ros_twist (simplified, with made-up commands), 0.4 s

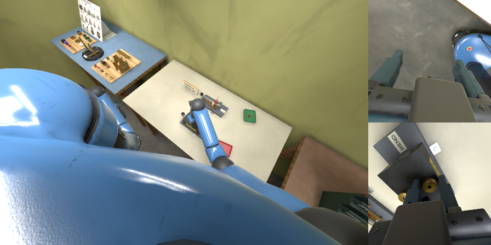R 439 89 100, 0 0 -100, -79 61 0, 33. L 300 596 123, 0 0 -100, 0 -100 0, 94. Base. Camera 87 23 855, 40 16 -90, 38 -93 0

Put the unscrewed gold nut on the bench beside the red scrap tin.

right_twist: {linear: {x: 0.000, y: 0.000, z: 0.000}, angular: {x: 0.00, y: 0.00, z: 0.02}}
right_gripper: {position: 0.000}
left_twist: {linear: {x: 0.000, y: 0.000, z: 0.000}, angular: {x: 0.00, y: 0.00, z: 0.00}}
left_gripper: {position: 0.094}
cmd_vel: {linear: {x: 0.000, y: 0.000}, angular: {z: 0.000}}
